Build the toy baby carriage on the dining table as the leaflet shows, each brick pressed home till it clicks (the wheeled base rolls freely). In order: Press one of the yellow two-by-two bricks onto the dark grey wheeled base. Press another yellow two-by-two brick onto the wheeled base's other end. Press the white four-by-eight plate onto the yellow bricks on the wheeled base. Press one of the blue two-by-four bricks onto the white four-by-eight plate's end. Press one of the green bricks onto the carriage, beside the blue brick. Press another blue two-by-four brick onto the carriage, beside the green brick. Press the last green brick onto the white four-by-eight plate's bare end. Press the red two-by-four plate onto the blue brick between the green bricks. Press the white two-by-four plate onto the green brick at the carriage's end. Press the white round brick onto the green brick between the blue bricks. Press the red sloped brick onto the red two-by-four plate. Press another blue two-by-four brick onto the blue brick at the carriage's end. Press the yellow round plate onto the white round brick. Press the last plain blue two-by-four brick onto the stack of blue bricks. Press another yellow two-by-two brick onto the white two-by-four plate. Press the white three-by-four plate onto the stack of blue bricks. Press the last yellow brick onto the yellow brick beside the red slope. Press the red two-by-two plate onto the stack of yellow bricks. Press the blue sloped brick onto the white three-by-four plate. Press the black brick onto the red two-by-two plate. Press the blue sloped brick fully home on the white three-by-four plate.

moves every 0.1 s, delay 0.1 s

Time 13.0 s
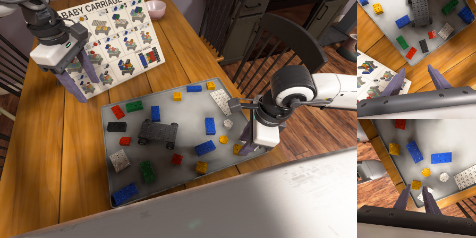C557 R550621303500600500524500597039e622547284 L427598341500600499486499401074e394520274 E486557

L485524510501481500500
L487521508501484500500
L489516506500488500500
L494508504500494500500
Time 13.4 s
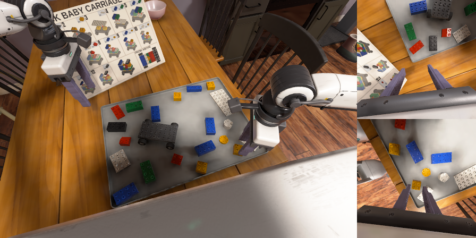C557 R550621303500600500524500597039e622547284 L421608345500600500512500401074e395526275 E486557

hold
hold
hold
R498507500 L500500500
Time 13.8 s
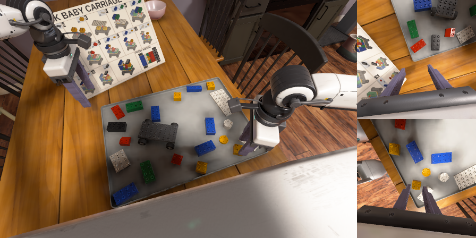C557 R550621303500600500524500597039e622547284 L420609345500600500515500401074e395527276 E486557

R497515500
R497518499
R499517500500500501500
R500511500
